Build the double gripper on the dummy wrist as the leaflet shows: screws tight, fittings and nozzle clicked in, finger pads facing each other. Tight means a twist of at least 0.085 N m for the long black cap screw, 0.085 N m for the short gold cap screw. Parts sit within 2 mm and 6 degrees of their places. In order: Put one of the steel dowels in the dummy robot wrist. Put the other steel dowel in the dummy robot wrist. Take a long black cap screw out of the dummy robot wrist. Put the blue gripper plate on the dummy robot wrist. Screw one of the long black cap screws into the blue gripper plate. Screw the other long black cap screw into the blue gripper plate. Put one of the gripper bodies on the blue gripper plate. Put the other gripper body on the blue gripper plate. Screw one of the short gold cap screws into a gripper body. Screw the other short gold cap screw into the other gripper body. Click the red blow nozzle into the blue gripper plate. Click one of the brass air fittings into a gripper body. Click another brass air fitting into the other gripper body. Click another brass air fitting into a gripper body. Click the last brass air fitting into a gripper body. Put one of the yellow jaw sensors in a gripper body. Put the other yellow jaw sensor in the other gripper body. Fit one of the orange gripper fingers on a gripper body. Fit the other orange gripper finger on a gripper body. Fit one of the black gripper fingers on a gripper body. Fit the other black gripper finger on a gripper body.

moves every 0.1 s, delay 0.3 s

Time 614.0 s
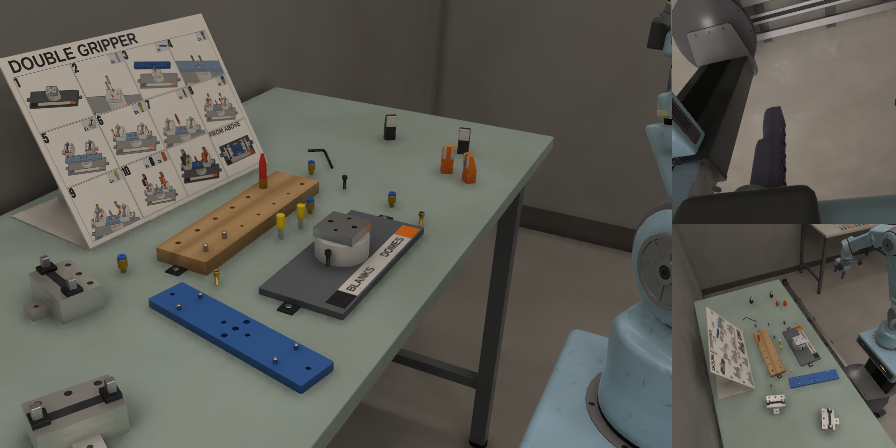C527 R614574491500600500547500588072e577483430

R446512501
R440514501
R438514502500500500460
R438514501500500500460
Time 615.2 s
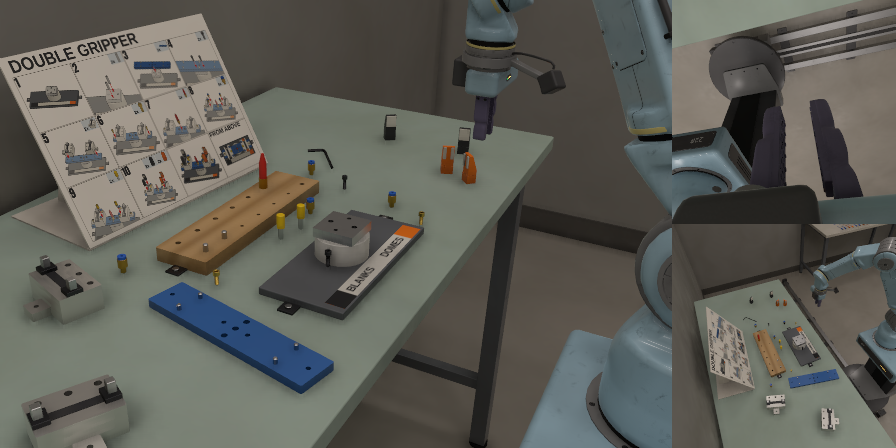C527 R545589493500600500547500588017e547490428

R438515501e463523501
R438514502e466525501
R438514502e468527502
R438514501e468528502
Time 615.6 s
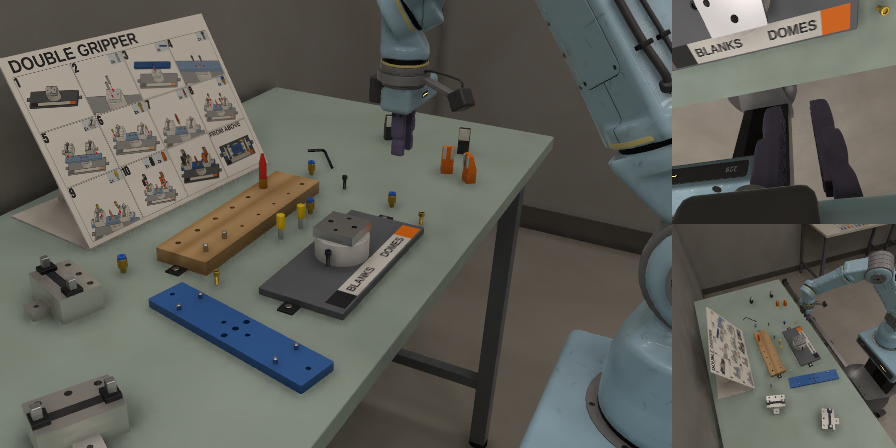C527 R518595493500600500547500588017e531499428

R438515501e469531503
R439516501e471534504
R442518501e472538505
R450529501e474541507
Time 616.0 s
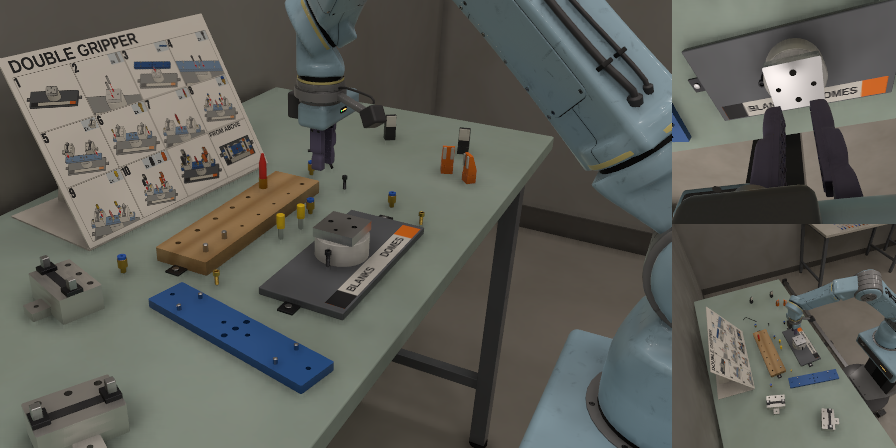C527 R490602494500600500547500588017e517512429

R462539501e477541509
R478538501
R491531501500499501500
R499516501
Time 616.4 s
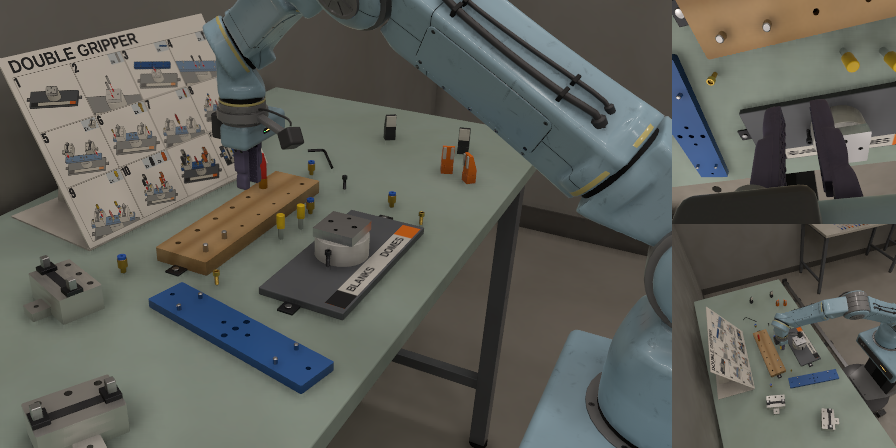C527 R467613494501600500547500588017e505530432

R501505501
hold
hold
hold
